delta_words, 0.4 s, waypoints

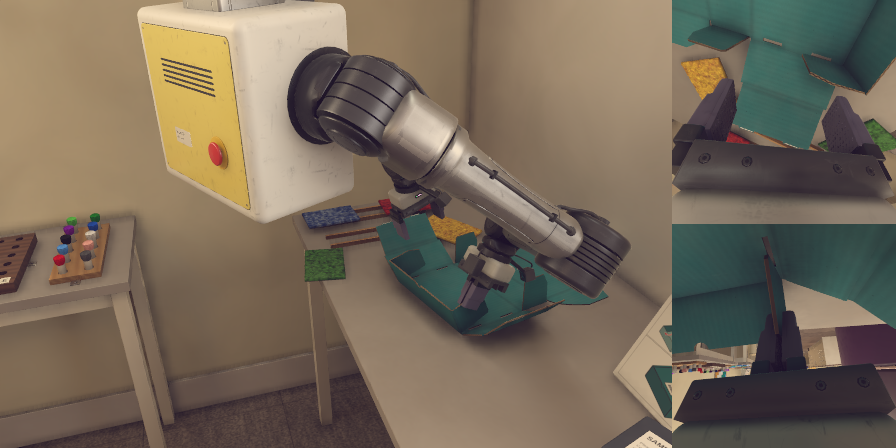R 230 690 1026, -46 86 -22, 44 1 -90, 3. L 161 622 1262, 24 96 13, -86 27 -43, 90. Base. Camera 1565, -3 44 90, 100 6 0

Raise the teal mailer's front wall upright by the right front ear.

R right 6 down 18 away 2 tipnear 6 tipleft 10 close 2 L left 4 down 33 near 2 tipaway 0 B500500500
